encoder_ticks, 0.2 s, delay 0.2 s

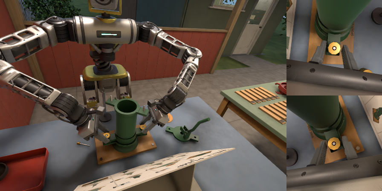R joints 78 46 -100 98 99 -42 -36, 461 -92 81, 11 56 -82, 98 -18 1, 38. L joints 75 39 -94 87 110 -56 -61, 463 76 82, -8 -57 -82, -99 14 0, 38. Torso joints 398. Base. Camera 846 -137 570, -73 36 -58, 37 92 11
2933,2570,911,3168,3171,1567,1638,38,2897,2492,983,3038,3295,1416,1348,38,398,0,0,2048

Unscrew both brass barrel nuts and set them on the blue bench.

2847,2593,983,3312,2711,1537,2300,38,2896,2355,1014,2814,3365,1162,970,38,399,0,0,2048
